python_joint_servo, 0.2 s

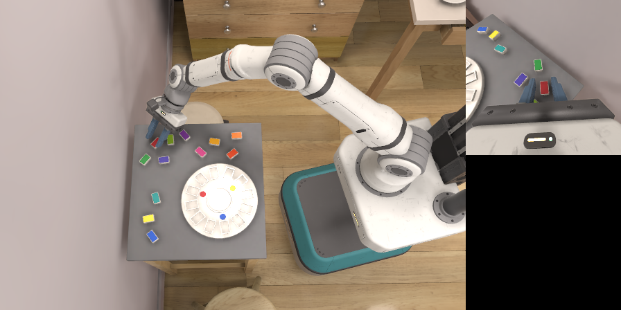R joints 35 51 87 65 47 61, 690 -260 842, 57 40 -71, 58 -82 0, 32. Torso joints 455. Base. Camera 570 260 2072, -7 -32 -95, -97 24 0
arm.servo_j([0.609, 0.887, 1.512, 1.136, 0.813, 1.065])
arm.gripper.move(0.032)
torso.move(0.455)
base.move(0.000, 0.000, 0.000)

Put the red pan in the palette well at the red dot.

arm.servo_j([0.609, 0.904, 1.509, 1.147, 0.807, 1.048])
